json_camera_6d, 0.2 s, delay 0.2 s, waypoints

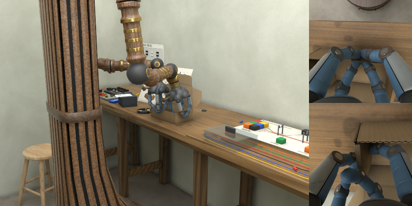R 176 69 2052, 30 91 30, 15 -36 92, 0, tips 0 -14 180, 39 3 183, 0 -25 114, -13 -1 180. L 33 48 2116, 6 100 5, -98 5 18, 4, tips 0 15 178, 13 2 176, 0 -8 177, -9 2 178. Base. Camera 594, -1 -97 -23
{"right": {"position": [0.176, 0.069, 2.052], "rotation": [-0.943, 0.229, 0.239, 0.147, -0.356, 0.923], "gripper": 0.000, "thumb": [0.000, -0.014, 0.180], "index": [0.039, 0.003, 0.183], "middle": [0.000, -0.025, 0.114], "ring": [-0.013, -0.001, 0.180]}, "left": {"position": [0.033, 0.048, 2.116], "rotation": [-0.176, 0.062, -0.982, -0.982, 0.050, 0.180], "gripper": 0.004, "thumb": [0.000, 0.015, 0.178], "index": [0.013, 0.002, 0.176], "middle": [0.000, -0.008, 0.177], "ring": [-0.009, 0.002, 0.178]}, "base": [0.000, 0.000, 0.000]}

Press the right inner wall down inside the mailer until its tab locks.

{"right": {"position": [0.178, 0.071, 2.055], "rotation": [-0.931, 0.273, 0.243, 0.124, -0.391, 0.912], "gripper": 0.001, "thumb": [0.000, -0.004, 0.175], "index": [0.030, -0.001, 0.180], "middle": [0.000, -0.026, 0.113], "ring": [-0.010, 0.002, 0.179]}, "left": {"position": [0.031, 0.053, 2.117], "rotation": [-0.178, 0.053, -0.983, -0.983, 0.038, 0.180], "gripper": 0.000, "thumb": [-0.004, -0.004, 0.167], "index": [0.002, -0.010, 0.169], "middle": [-0.003, 0.028, 0.146], "ring": [0.027, 0.010, 0.148]}, "base": [0.000, 0.001, 0.001]}
